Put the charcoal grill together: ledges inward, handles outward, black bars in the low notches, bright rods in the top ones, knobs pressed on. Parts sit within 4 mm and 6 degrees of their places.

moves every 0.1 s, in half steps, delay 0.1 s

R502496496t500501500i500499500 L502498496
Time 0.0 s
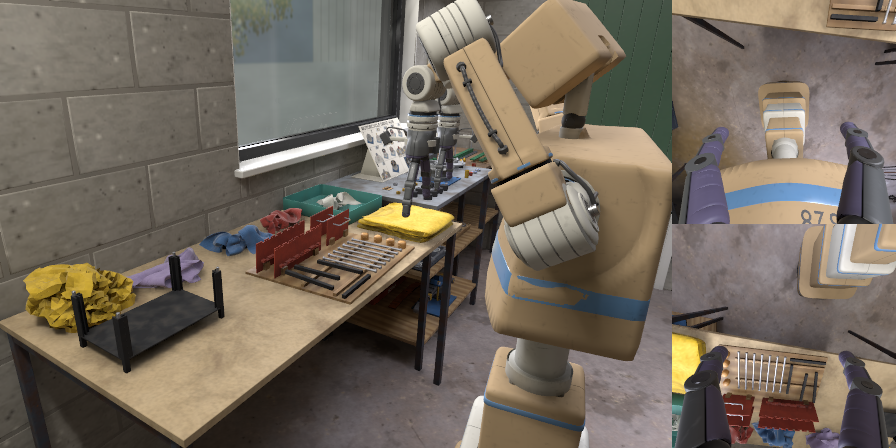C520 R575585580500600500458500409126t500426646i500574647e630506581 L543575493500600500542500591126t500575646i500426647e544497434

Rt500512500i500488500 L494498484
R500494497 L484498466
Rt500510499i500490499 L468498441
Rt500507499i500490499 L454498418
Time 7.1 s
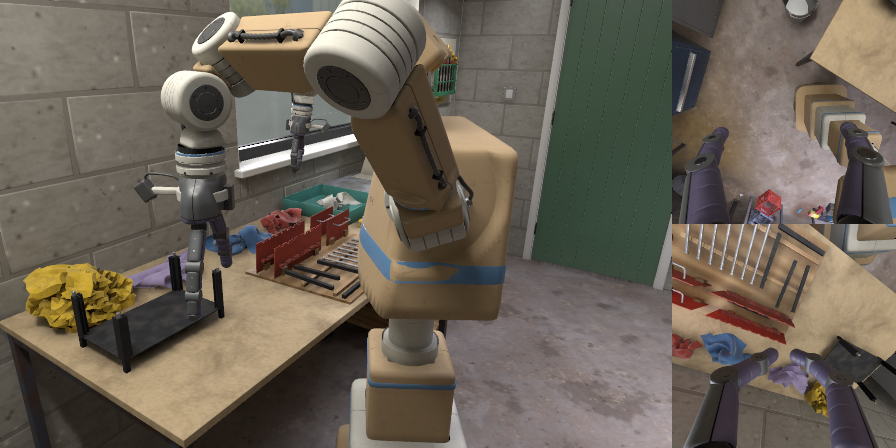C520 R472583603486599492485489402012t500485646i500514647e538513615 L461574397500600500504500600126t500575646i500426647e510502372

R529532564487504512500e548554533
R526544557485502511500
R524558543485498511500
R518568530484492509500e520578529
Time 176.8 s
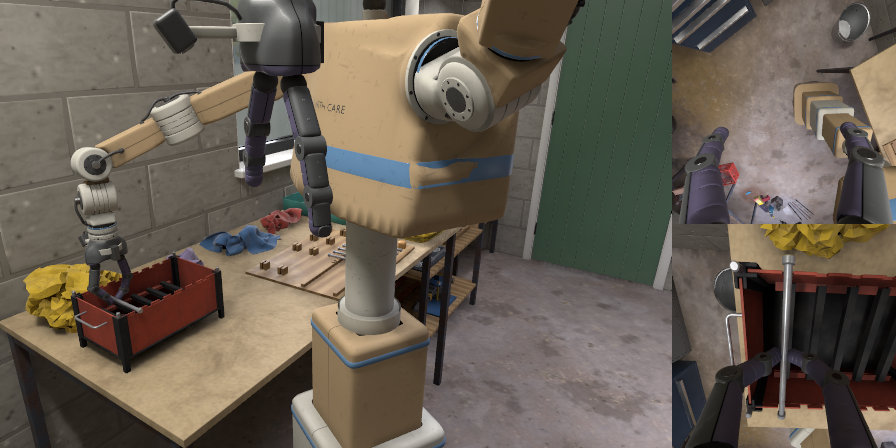C520 R376635495500600500555500584003t500490646i500510646e415538522 L491530349500600500453500588126t500575646i500426647e546459350

R503486503
R503478503
R503480503
R504490501
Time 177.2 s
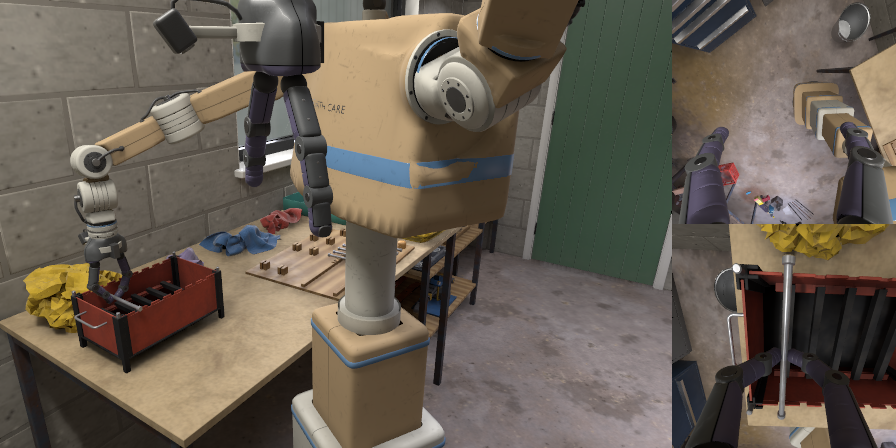C520 R376632495499600500555500584003t500490646i500510646e414537524 L491529349500600500453500588126t500575646i500426647e546459350

R504494501
hold
hold
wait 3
R504502501498500500500
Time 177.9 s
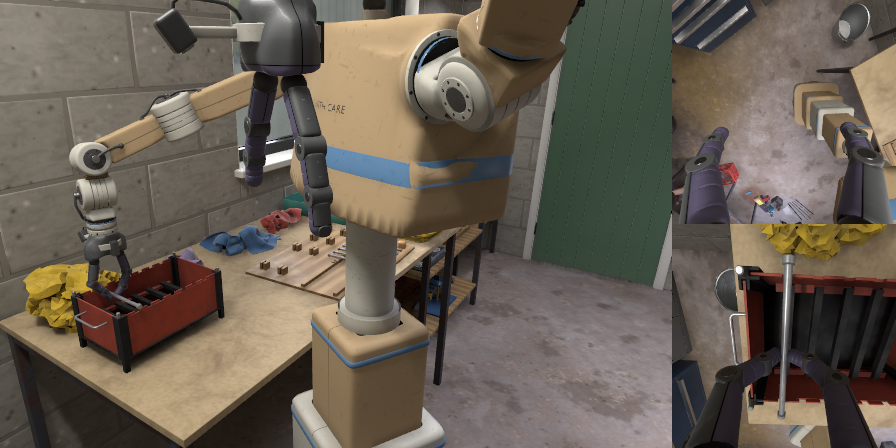C520 R376632495500600500555500584003t500490646i500510646e414537523 L491529349500600500453500588126t500575646i500426647e546459350

R506510501
R505512503
R503510503
hold
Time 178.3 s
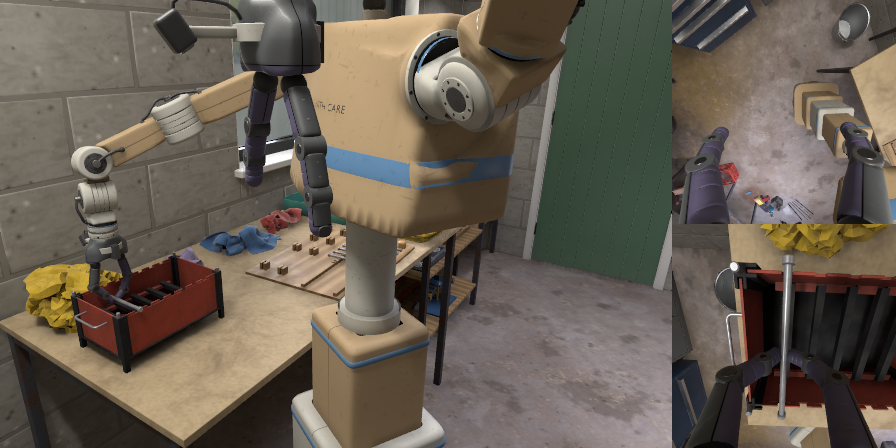C520 R376635495500600499555501584003t500490646i500510646e415538522 L491529349500600500453500588126t500575646i500426647e546459350

R504498501
R504496501
hold
Rt500504498i500494498
R504498501t500501499i500498499
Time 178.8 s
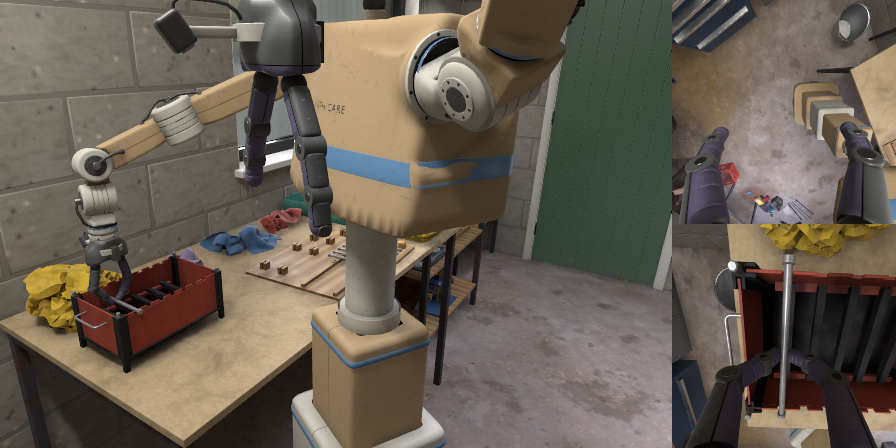C520 R376635495500600499555501584003t500490646i500510646e415538522 L491529349500600500453500588126t500575646i500426647e546459350

Rt500499500i500501500
Rt500497500i500503500
R506494501t500497500i500503500
R503488503
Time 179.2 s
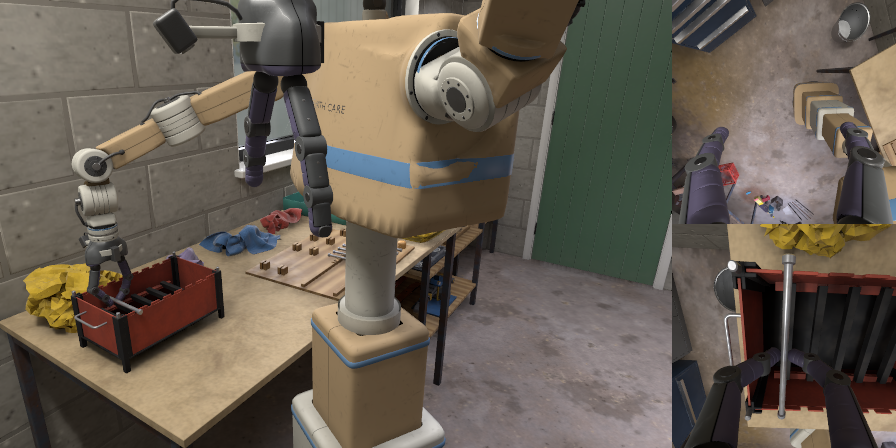C520 R376635495500600499555501584009t500487646i500513646e415538522 L491530349500600500453500588126t500575646i500426647e546459350

R503480505t500498500
R506460510500504500500i500501500
R514448519500510500500
R532456552500526498500
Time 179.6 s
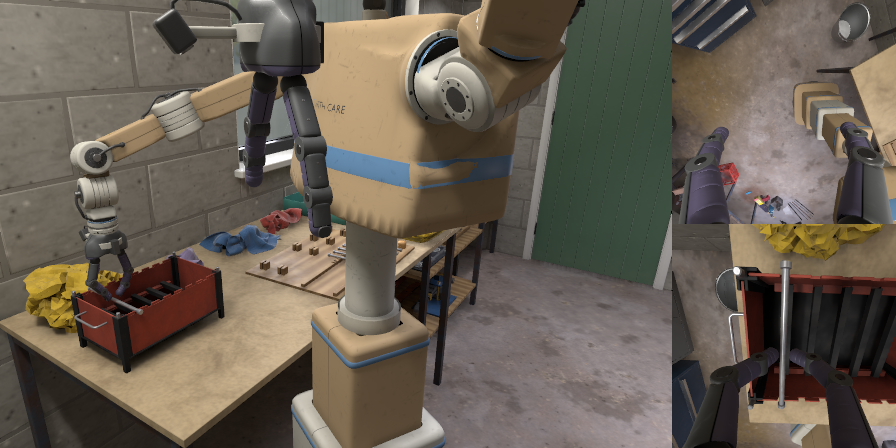C520 R377629497499600499558501582012t500485646i500514646e414535529 L491530349500600500453500588126t500575646i500426647e546459350

R549476584500542498500
R559490603500552498500
R563496604500554500500
R564498600500554500500
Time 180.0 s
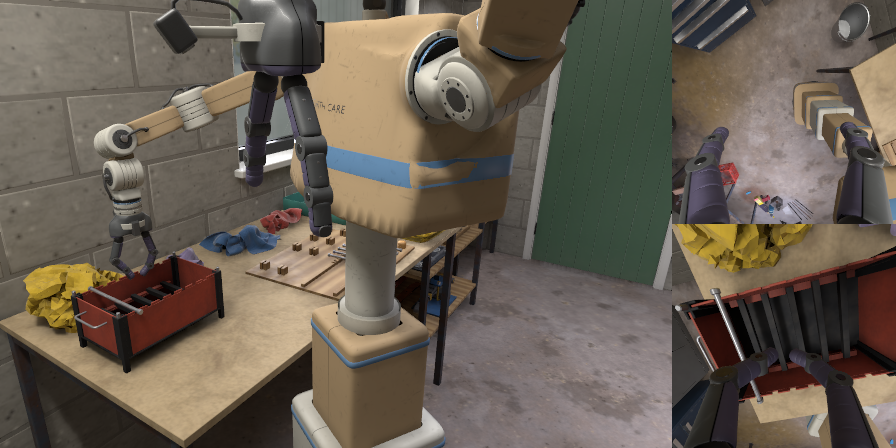C520 R388626516499600500582501558012t500485646i500514646e419535553 L491529350500600500453500588126t500575646i500426647e546459350

R566498599498554498500
R569498595498554498500
R573498596500556498500
R578498595500556498500
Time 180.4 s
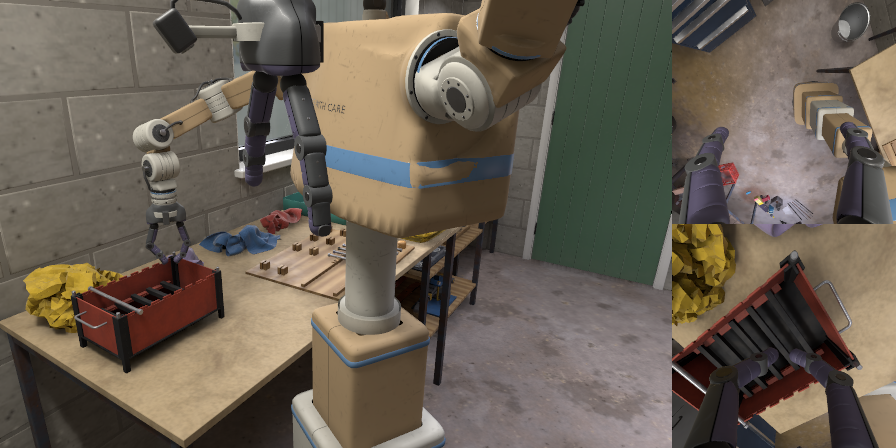C520 R401626536500600500598500522012t500485646i500514646e430530573 L491529350500600500453500588126t500575646i500426647e546459350

R578498591498556498500
R581500589498554500500
R581504587500554500500
R582510583500556500500
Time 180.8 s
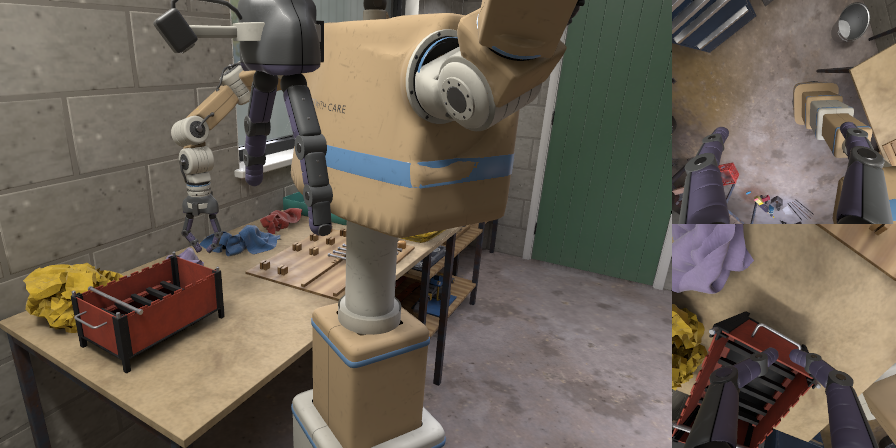C520 R417627554500600500599500483012t500485646i500514646e441519586 L491529350500600500453500588126t500575646i500426647e545459350

R586514582500556498500
R587516578500554500500
R590518577500554500500
R592520573498554500500
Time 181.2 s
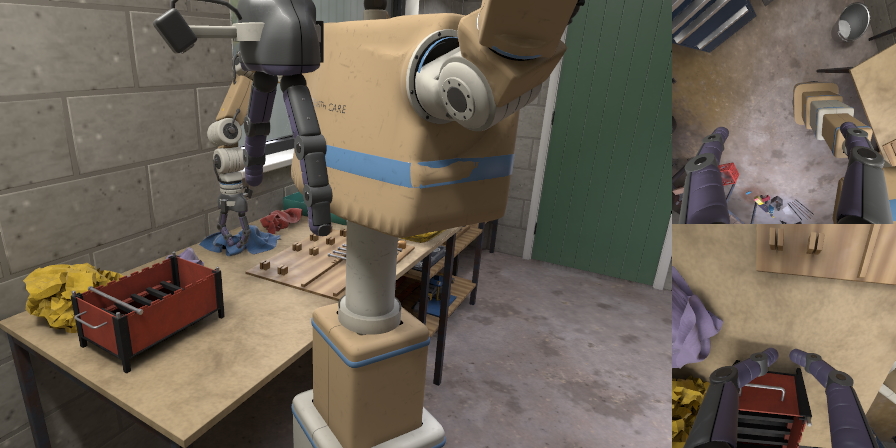C520 R435630571500600500584500446012t500485646i500514646e447509591 L491529350500600500453500588126t500575646i500426647e545459350

R593520572498554500500
R594518568500554502500
R596518566500556502500
R597518560500554500500
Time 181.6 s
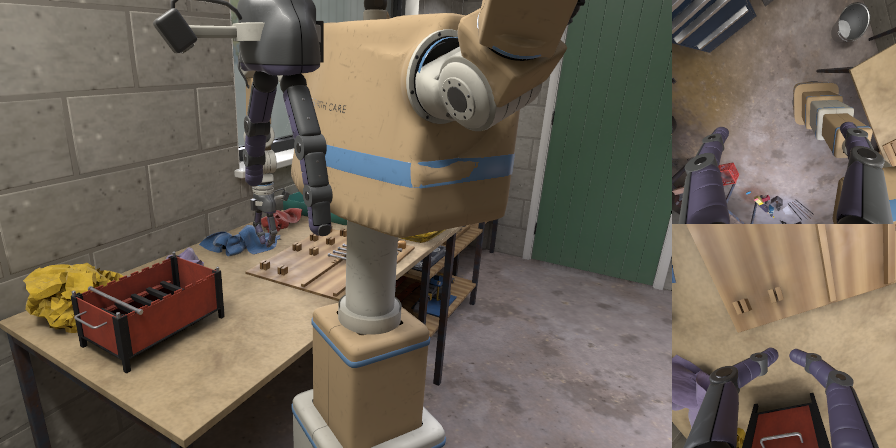C520 R454635585500600500557499418012t500485646i500514646e449509592 L491529350500600500453500588126t500575646i500426647e545459350

R601520561500556500500
R601518555500554502500
R605518554500554502500
R605518552502554500500
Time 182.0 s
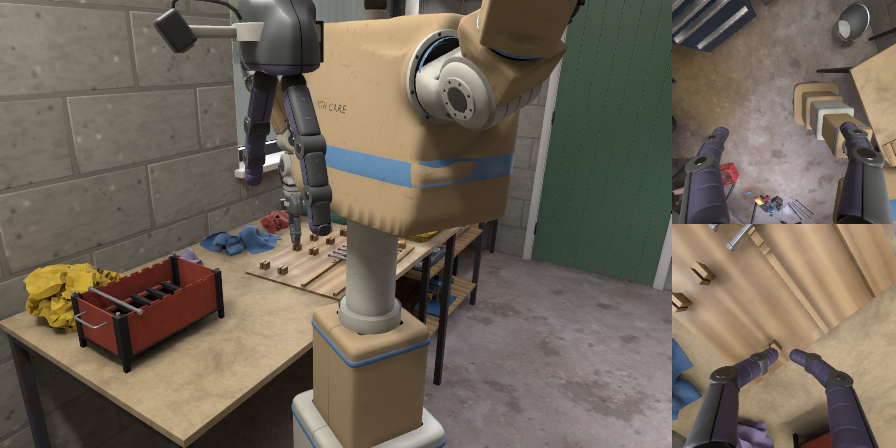C520 R475639598501600499521499402012t500485646i500514646e452519592 L491529350500600500453500588126t500575646i500426647e545459350

R606520550502554500500e537582498
R607520546502556500500
R608518542500556502500
R611518543500556500500
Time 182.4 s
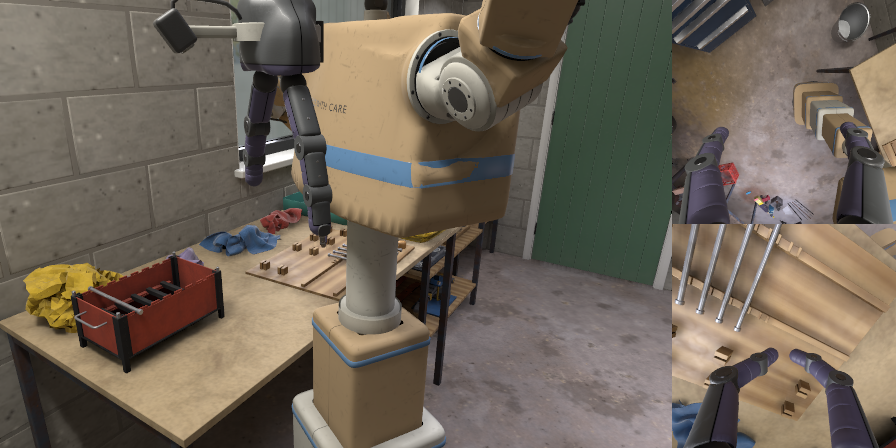C520 R497644608501600499482499402012t500485646i500514646e462536592 L491529350500600500453500588126t500575646i500426647e545459350

R608518538502554500500
R586524527502542500500
R561528520502530502500
R530520511502516500500
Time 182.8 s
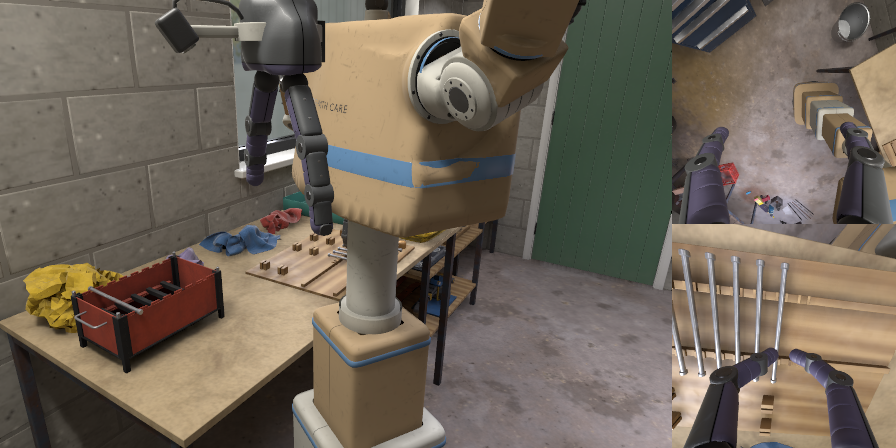C520 R515649614500600499453499412012t500485646i500514646e482545590 L491529350500600500453500588126t500575646i500426647e545459350

R509506504
hold
hold
hold
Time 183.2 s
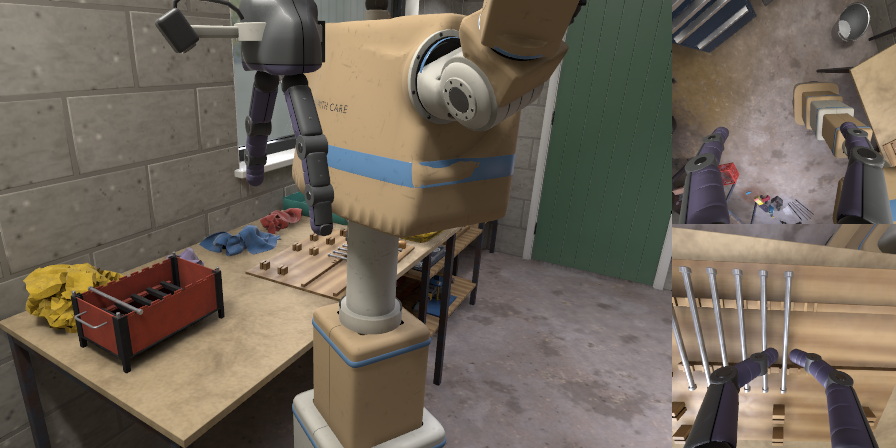C520 R516650615501600499450500413012t500485646i500514646e483546590 L491529350500600500453500588126t500575646i500426647e545459350

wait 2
R498500498
hold
R498498498
hold
